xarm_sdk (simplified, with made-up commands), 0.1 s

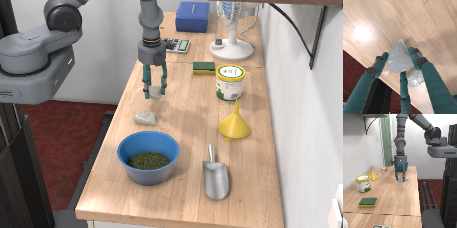R 405 259 57, 0 1 -100, 100 3 0, 59. Camera 622 -1027 881, -9 81 -58, 99 11 0
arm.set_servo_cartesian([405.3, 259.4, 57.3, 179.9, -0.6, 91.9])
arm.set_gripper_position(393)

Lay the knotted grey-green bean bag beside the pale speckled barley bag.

arm.set_servo_cartesian([403.4, 250.2, 31.3, 179.9, -0.1, 89.9])
arm.set_gripper_position(382)
